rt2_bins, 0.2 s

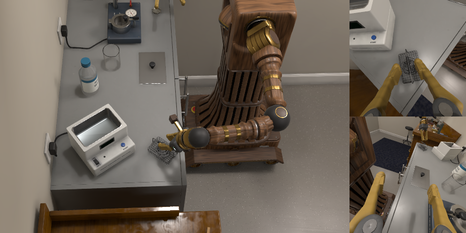R 379 -66 175, -13 89 -44, 99 13 -3, 100. L 419 567 94, 48 -40 -79, -64 -77 0, 32. Camera 495 1455 1615, -6 -55 -83, -100 6 4

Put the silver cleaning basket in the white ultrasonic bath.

0 128 128 128 128 128 128 0 131 126 115 126 128 127 172
